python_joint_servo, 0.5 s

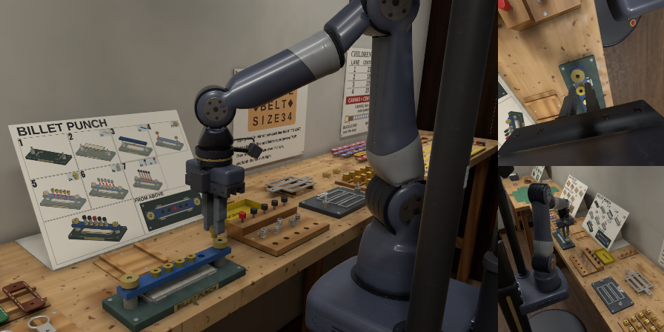R joints -50 17 99 0 64 -40, 297 280 102, 0 -1 -100, -100 -1 0, 17. Torso joints 451. Base. Camera -239 779 413, 65 -72 -26, -74 -68 3
arm.servo_j([-0.869, 0.302, 1.732, -0.006, 1.111, -0.705])
arm.gripper.move(0.017)
torso.move(0.451)
base.move(0.000, 0.000, 0.000)

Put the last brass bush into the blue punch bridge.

arm.servo_j([-0.914, 0.374, 1.666, 0.001, 1.098, -0.664])
arm.gripper.move(0.000)
